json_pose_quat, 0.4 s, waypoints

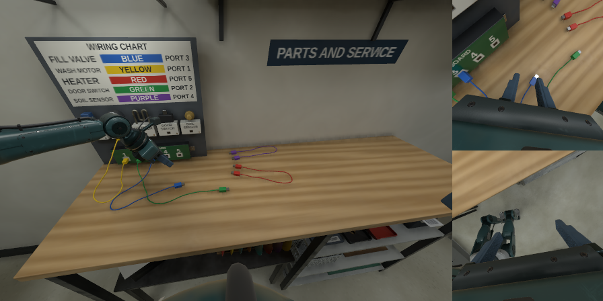R 270 -375 303, 0 0 -100, 0 -100 0, 110. L 538 260 122, 35 -35 -87, -71 -70 0, 34. Base. Head 4 36. Camera 116 6 490, 81 6 -59, 7 -100 0
{"right": {"position": [0.270, -0.375, 0.303], "rotation": [0.000, 1.000, 0.000, 0.000], "gripper": 0.110}, "left": {"position": [0.538, 0.260, 0.122], "rotation": [0.097, 0.892, -0.373, 0.235], "gripper": 0.034}, "base": [0.000, 0.000, 0.000], "head": [0.070, 0.629]}

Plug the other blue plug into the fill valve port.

{"left": {"position": [0.519, 0.238, 0.062], "rotation": [0.144, 0.807, -0.532, 0.214]}}
